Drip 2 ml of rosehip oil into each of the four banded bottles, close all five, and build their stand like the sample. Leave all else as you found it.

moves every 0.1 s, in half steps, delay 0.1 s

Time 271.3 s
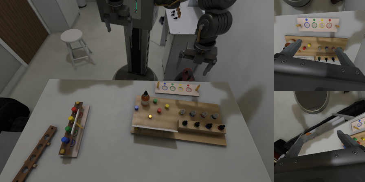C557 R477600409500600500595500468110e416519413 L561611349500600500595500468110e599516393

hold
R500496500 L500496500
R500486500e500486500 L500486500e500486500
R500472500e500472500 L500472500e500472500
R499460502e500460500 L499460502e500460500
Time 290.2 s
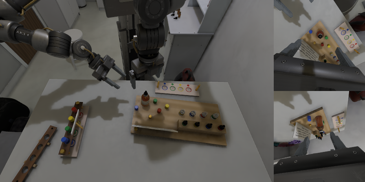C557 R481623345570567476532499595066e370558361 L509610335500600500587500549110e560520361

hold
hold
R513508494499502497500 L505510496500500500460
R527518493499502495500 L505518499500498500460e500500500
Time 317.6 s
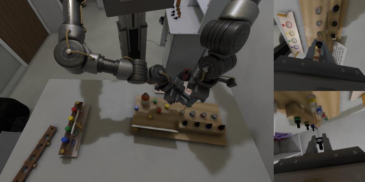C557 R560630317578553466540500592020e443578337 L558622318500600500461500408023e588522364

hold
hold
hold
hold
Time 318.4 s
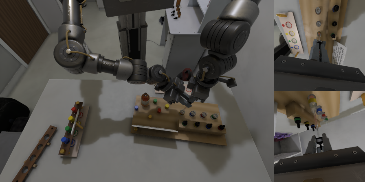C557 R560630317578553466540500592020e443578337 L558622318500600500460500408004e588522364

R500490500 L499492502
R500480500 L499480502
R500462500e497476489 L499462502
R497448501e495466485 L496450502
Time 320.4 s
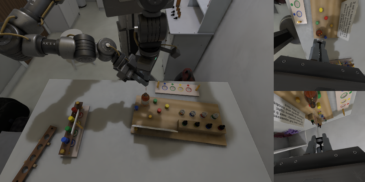C557 R512612334578553466540500592020e394567345 L510605335500600500460500408004e559511364

R500556500e501542519 L497558501
R500568500e503550523 L498570499
R500564500500502500500e504544521 L500566500
R502554501e507536516 L500556500
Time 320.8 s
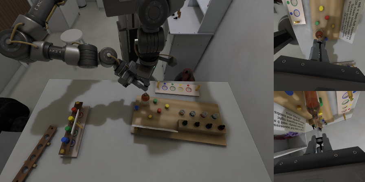C557 R512623334578553467539500592020e394575349 L510616335500600500460500408004e558518362

R502536501e507522509 L502536501
R502520501 L501522503
R502508501 L500510500
R500502500 L500504500
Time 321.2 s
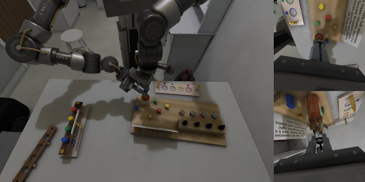C557 R512632334578553466540500592020e395581351 L510625335500600500460500408004e557525361

hold
hold
L500500500500498500522
hold
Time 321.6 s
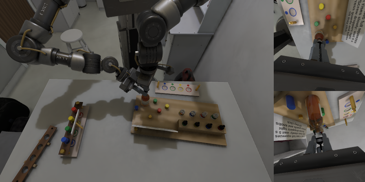C557 R512632334578553466540500592020e395581351 L510625335500600500460500408004e557525361

hold
L502500501500500500500
hold
hold
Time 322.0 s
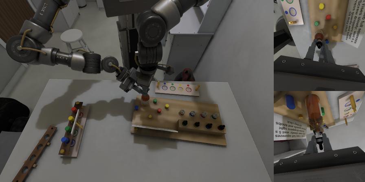C557 R512632334578553466540500592020e395581351 L510625335500600500460500408026e557525361

hold
hold
hold
L500500500
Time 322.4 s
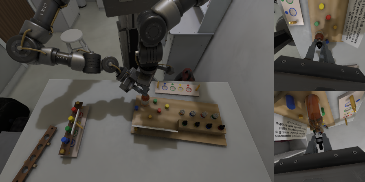C557 R512632334578553466540500592020e395581351 L510625335500600500460500408026e558525361

hold
hold
hold
hold
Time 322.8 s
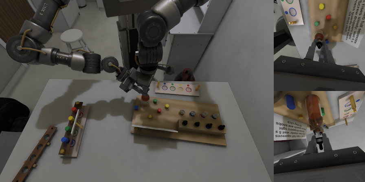C557 R512632334578553466540500592020e395581351 L510625335500600500460500408026e558525361

hold
hold
hold
hold
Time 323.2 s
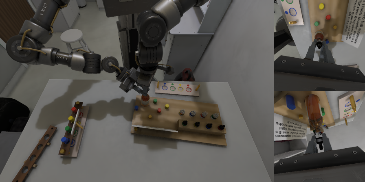C557 R512632334578553466540500592020e395581351 L510625335500600500460500408026e558525361

hold
hold
hold
hold
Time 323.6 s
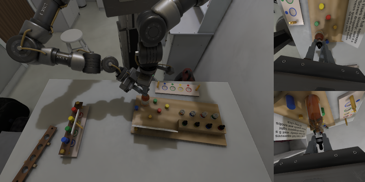C557 R512632334578553466540500592020e395581351 L510625335500600500460500408026e558525361

hold
hold
hold
hold
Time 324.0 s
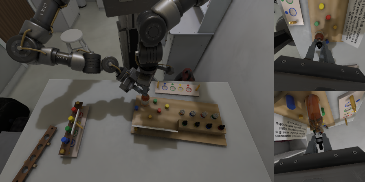C557 R512632334578553466540500592020e395581351 L510625335500600500460500408026e558525361

hold
hold
hold
hold
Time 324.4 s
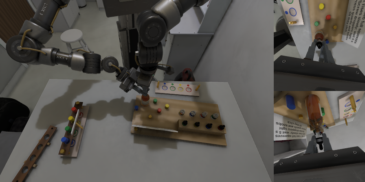C557 R512632334578553466540500592020e395581351 L510625335500600500460500408026e558525361

hold
hold
hold
hold
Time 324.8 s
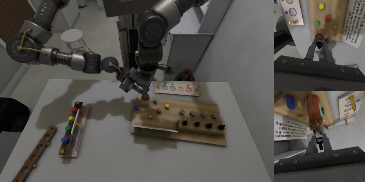C557 R512632334578553466540500592020e395581351 L510625335500600500460500408026e558525361

hold
hold
hold
hold
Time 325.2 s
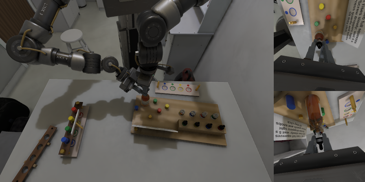C557 R512632334578553466540500592020e395581351 L510625335500600500460500408026e558525361

hold
hold
hold
hold
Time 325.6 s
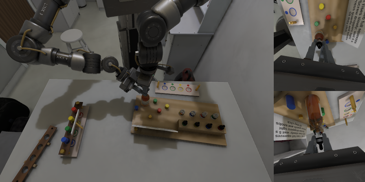C557 R512632334578553466540500592020e395581351 L510625335500600500460500408026e558525361

hold
hold
hold
hold
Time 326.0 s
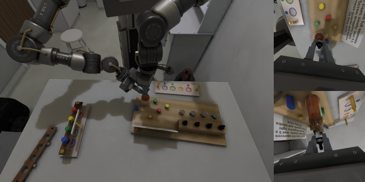C557 R512632334578553466540500592020e395581351 L510625335500600500460500408026e558525361

hold
hold
hold
R500492500 L500482500
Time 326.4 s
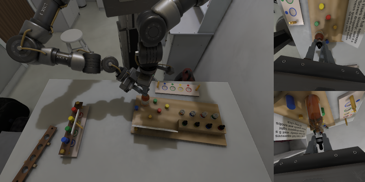C557 R512632334578553466540500592020e395581351 L510625335500600500460500408026e558525361

R502480501 L500464500
R502462501 L500446500
R502448501 L499434502
R500434500 L502426501
